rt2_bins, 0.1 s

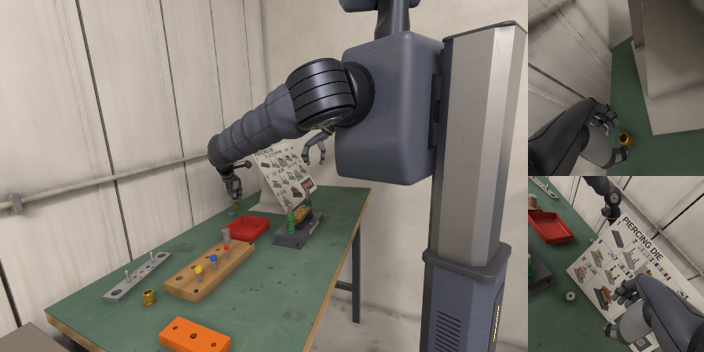R 500 -251 1013, 0 -1 -100, 77 64 0, 39, tips 15 20 124, 21 74 125, 4 74 126, -12 75 122, -28 76 109. L 715 38 873, -1 0 -100, -70 72 0, 38, tips 15 -20 125, 21 -73 125, 4 -73 126, -13 -73 121, -27 -75 110. Base. Camera -240 598 1206, 78 -59 -21, -62 -78 -8

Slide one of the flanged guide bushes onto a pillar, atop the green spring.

0 128 128 128 128 128 128 152 128 128 128 128 128 128 128 128 128 128 128 128 128 128 128 128 128 122 128 128 128 155 128 128 128 128 128 128 128 128 128 128 128 128 128 128 128 128 128 128
